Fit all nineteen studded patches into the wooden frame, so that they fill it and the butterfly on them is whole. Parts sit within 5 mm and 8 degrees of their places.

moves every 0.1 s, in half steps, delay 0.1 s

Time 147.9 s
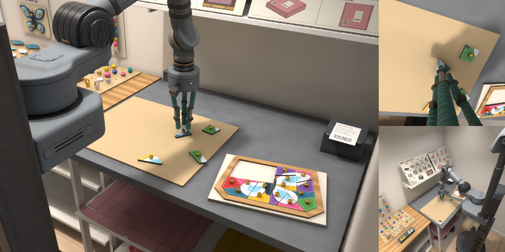C530 R497655517500600499591501542024e484524502

R500508500
R500516500
R499518502
R499516502
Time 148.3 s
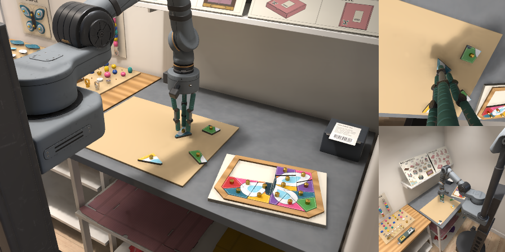C530 R497657517500600499591501542024e484526502

R500510500
R500504500500500500476
hold
hold
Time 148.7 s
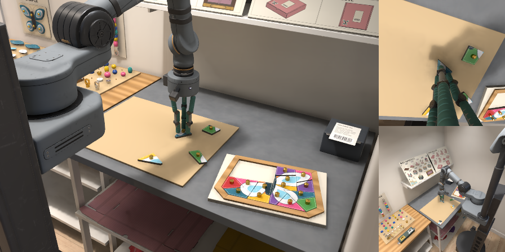C530 R497659517500600499591501542020e485528503

hold
hold
hold
R500496500
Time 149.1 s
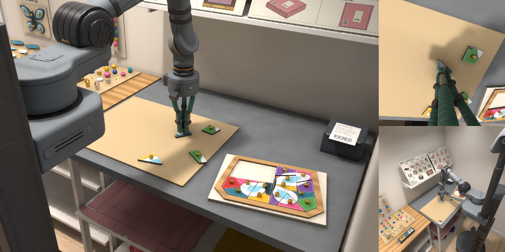C530 R497659517500600499591501542011e485528503

R501482498
R501464496500502500500
R508452490500514500500
R515450480500526500500
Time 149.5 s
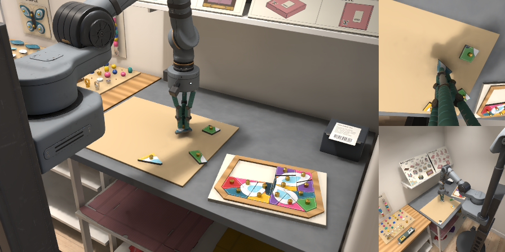C530 R497653517500600499592500540011e484524502

R529460465500546500500
R541474455500562500500
R545488448499570502500
R548496446499574502500
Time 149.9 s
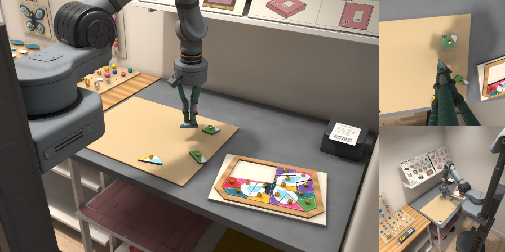C530 R504645509500600500600500502011e486516494

R548500446500574500500
R548500444501576498500
R548500446498574499500
R548500444498576499500
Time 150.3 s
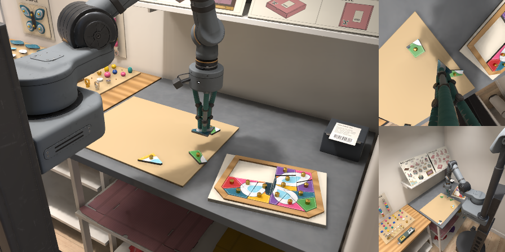C530 R514645496499600500585501447011e494516485

R550500445500576500500
R549500447500576500500
R548500446500574500500
R546500446498574499500
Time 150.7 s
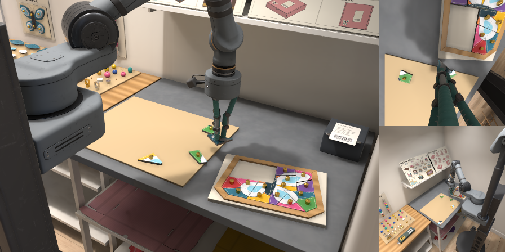C530 R525645485499600500541501409011e502517475

R546500446498576499500
R548502446498576499500
R544508449501568498500
R540518456501560498500
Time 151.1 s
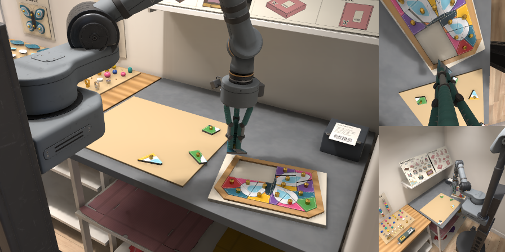C530 R536646473498600500485500401011e508519466

R527530469500542500500
R516536484498524499500
R508532494499512497500
R500524500
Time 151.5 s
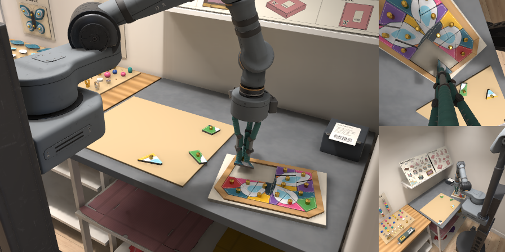C530 R541652467498600500458499409011e513525461

R500512500
hold
hold
hold
R499502502
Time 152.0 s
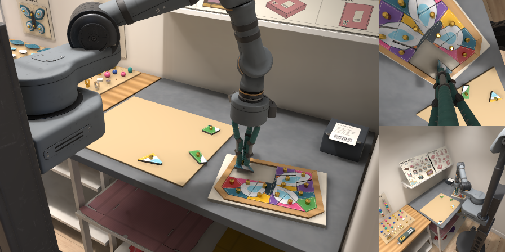C530 R541655467499600500457499410011e514527461

R499504502501498503500
R499506504
R499508502
R500510500
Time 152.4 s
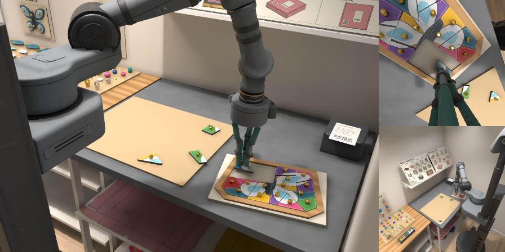C530 R541656467498600500458499409011e515528461

R500510500
R499506502
R498502506
R498502506
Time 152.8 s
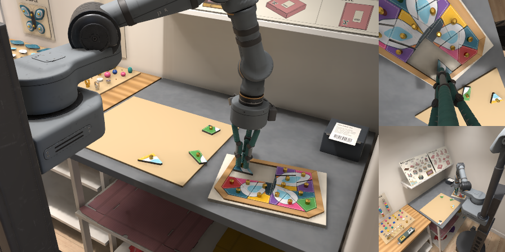C530 R541658467498600500458499409011e516530462

R499504504
hold
R500500500
hold
hold
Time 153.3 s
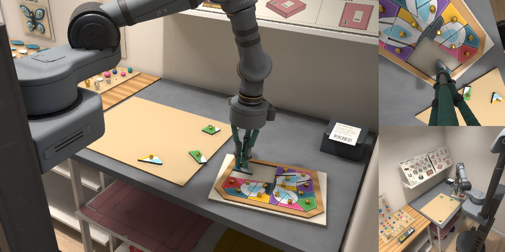C530 R540658468498600500458499409011e515530462

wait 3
R500500500500500500510
R500500500500500500508
hold
hold
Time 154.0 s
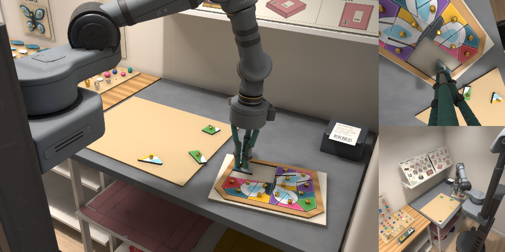C530 R540658468498600500458499409017e515530462

R500498500
R500486500
R496472501500498500500
R480462502498494499500
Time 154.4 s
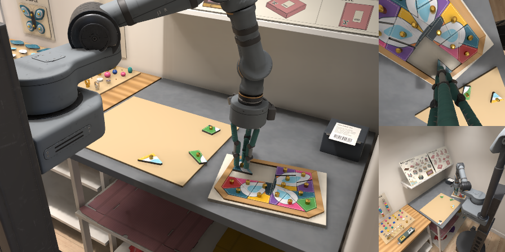C530 R540657468498600500458500409019e515529462

R463462504497490501505
R435470512497484503500
R411484514497476503500
R395494518495472503500
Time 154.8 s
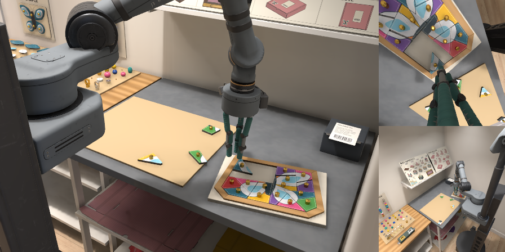C530 R532649469498600499465498406023e509520464

R389498518494470504500
R387500517496470507500
R389502516496470507500
R391500516496470507500
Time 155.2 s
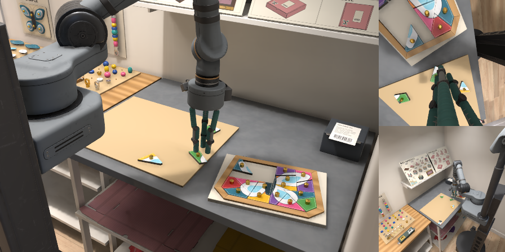C530 R508648473496600495488495401024e497516472

R389500518496470507500
R394504515496472505500
R405508512496476505500
R432514509496482505500
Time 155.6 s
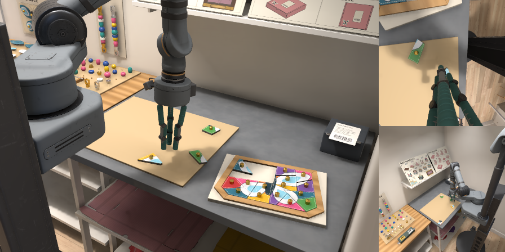C530 R484648477493599492511492401024e480515479

R462524506497490503500
R484526503499496502500
R496520501
R500510500
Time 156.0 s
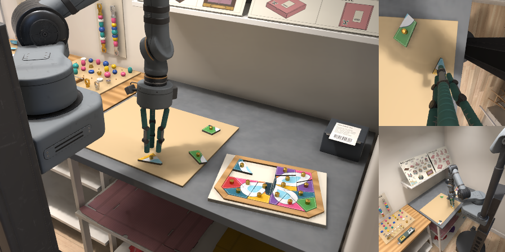C530 R474652478492599489520491402024e473519483

hold
R500502500
hold
hold
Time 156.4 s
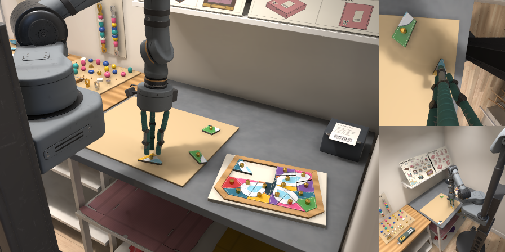C530 R474654478492599489520491402024e473521483

R497508501
R496518501
R496520501
R497516501
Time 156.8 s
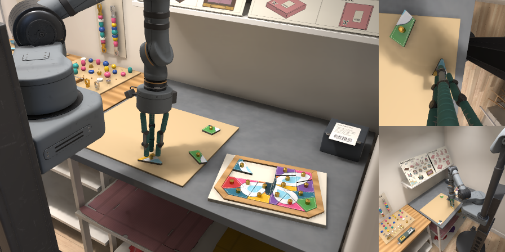C530 R473656478492599489520491402024e473523483

R498510499
R500504500500500500476
hold
hold
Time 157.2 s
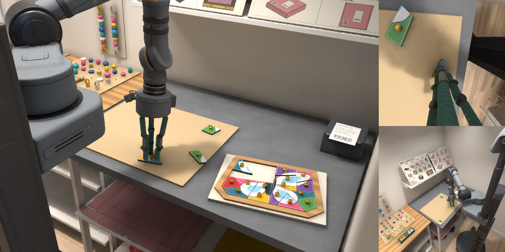C530 R473658478492599489520491402024e473525483

hold
hold
hold
R500498500
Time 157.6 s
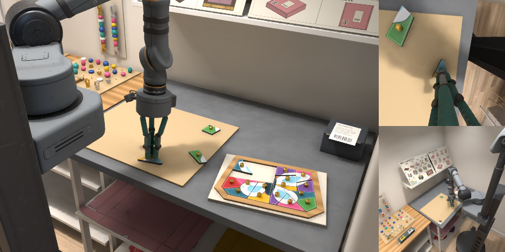C530 R473658478492599489520491402011e473525483

R501484498
R503466499
R518452496502508501500
R540448494502516501500
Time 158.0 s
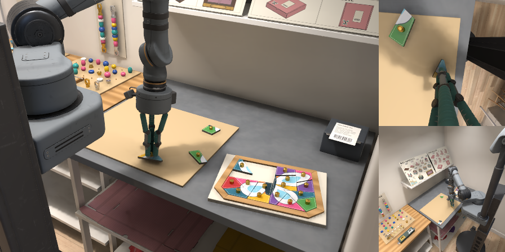C530 R473654478492599489520491402011e472521483

R573458489501528503500
R604472484499538502500
R625488481502546501500
R629496480503548499500
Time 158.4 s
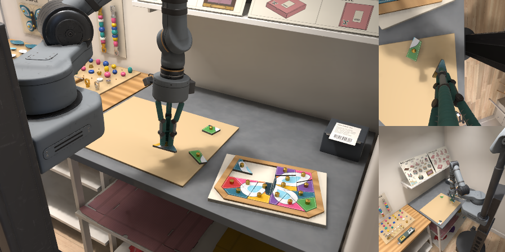C530 R488645477490599491500491400011e487512479

R628498482503548499500
R630498482501550498500
R630500482501548498500
R628502482500546500500
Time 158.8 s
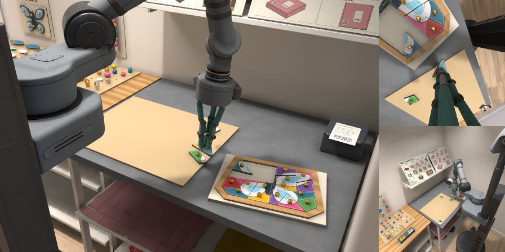C530 R517644472488599496463492407011e504515468

R621508484500544500500
R608518486501540498500
R579528491501530498500
R546536496501516498500
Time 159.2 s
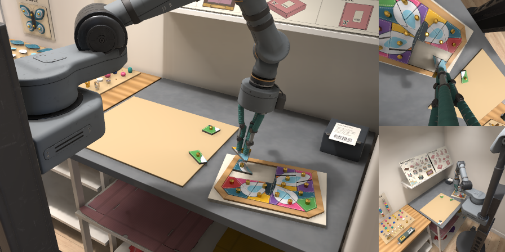C530 R543647469485599500435490425011e518526460

R520534498501506496500
R506526500
hold
R500504500498500499500
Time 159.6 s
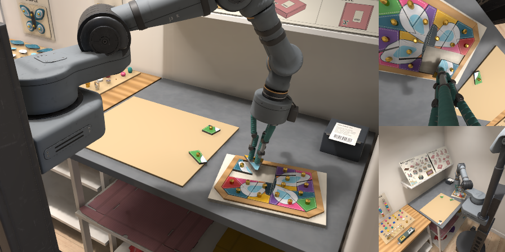C530 R550654468486599502429491430011e522534458

hold
hold
hold
R499502502500502500500
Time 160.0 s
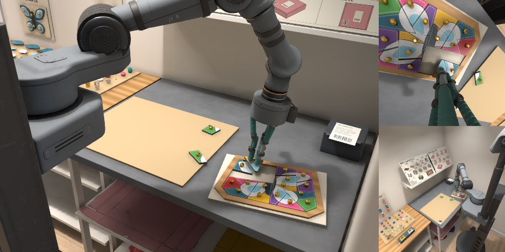C530 R550654468486599501429491430011e522534459

R499506502
R502508501
R500510500
R498510499
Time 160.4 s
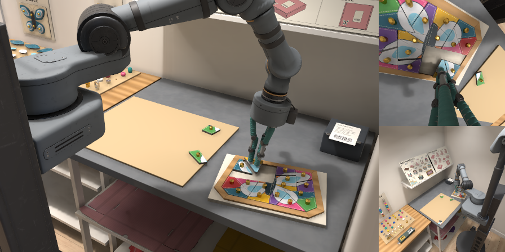C530 R550655468486599501428491431011e523535459

R500510500
R499508502
R494504504
R494500506
